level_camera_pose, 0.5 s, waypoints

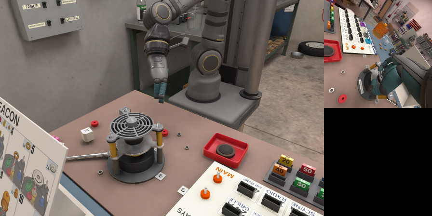R -5 311 553, 1 100 -1, -5 0 -100, 16, tips 14 18 91, 14 58 92, 5 37 62. Base. Camera 470, -1 52 85, 100 2 0
R499578388501600499495500400016t500500500i500500500m500500500 B500500500

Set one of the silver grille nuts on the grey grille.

R509594398500600500533500405014t500503499i500499500m500499500
